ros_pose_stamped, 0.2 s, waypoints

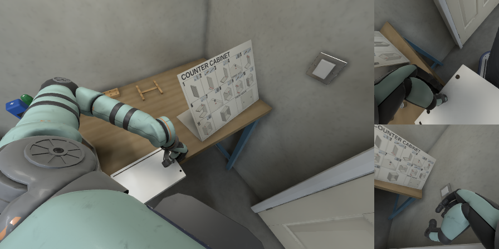R 441 -222 382, 0 0 -100, 91 42 0, 9, tips 14 24 90, 15 55 91, 5 37 62. L 265 204 22, -32 21 -93, -78 50 38, 8, tips 14 -29 104, 17 -49 105, 3 -49 104. Base. Head 29 50. Camera 86 37 564, 52 31 -79, 48 -88 -3
right_pose: {position: {x: 0.4411, y: -0.2219, z: 0.3822}, orientation: {x: -0.536, y: -0.844, z: 0.000, w: 0.000}}
right_gripper: {position: 0.0094}
right_thumb: {thumb_x: 0.0145, thumb_y: 0.0238, thumb_z: 0.0901}
right_index: {index_x: 0.0147, index_y: 0.0547, index_z: 0.0915}
right_middle: {middle_x: 0.0055, middle_y: 0.0369, middle_z: 0.0624}
left_pose: {position: {x: 0.2655, y: 0.2044, z: 0.0216}, orientation: {x: 0.470, y: -0.861, z: -0.169, w: 0.091}}
left_gripper: {position: 0.0077}
left_thumb: {thumb_x: 0.0138, thumb_y: -0.0290, thumb_z: 0.1040}
left_index: {index_x: 0.0168, index_y: -0.0492, index_z: 0.1054}
left_middle: {middle_x: 0.0030, middle_y: -0.0493, middle_z: 0.1038}
base: {forward: 0.0000, left: 0.0000, turn_left: 0.000}
head: {pan: 0.504, tilt: 0.872}

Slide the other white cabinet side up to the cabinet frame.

right_pose: {position: {x: 0.4412, y: -0.2216, z: 0.3822}, orientation: {x: -0.536, y: -0.844, z: 0.000, w: 0.000}}
right_gripper: {position: 0.0092}
right_thumb: {thumb_x: 0.0141, thumb_y: 0.0240, thumb_z: 0.0899}
right_middle: {middle_x: 0.0054, middle_y: 0.0369, middle_z: 0.0625}
left_pose: {position: {x: 0.2662, y: 0.2067, z: 0.0195}, orientation: {x: 0.458, y: -0.867, z: -0.175, w: 0.094}}
left_gripper: {position: 0.0000}
left_thumb: {thumb_x: 0.0188, thumb_y: -0.0590, thumb_z: 0.0900}
left_index: {index_x: 0.0158, index_y: -0.0252, index_z: 0.0934}
left_middle: {middle_x: 0.0036, middle_y: -0.0410, middle_z: 0.1000}
base: {forward: 0.0000, left: 0.0001, turn_left: 0.000}
head: {pan: 0.506, tilt: 0.870}
